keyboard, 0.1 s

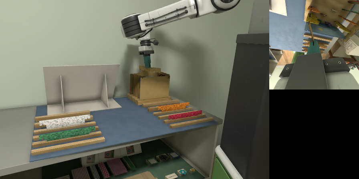R 88 169 1193, 14 98 -12, 64 0 77, 2. Base. Camera 427, 1 26 97, 100 -3 0

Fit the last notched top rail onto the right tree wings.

> a17 f1 w19 e7 x2
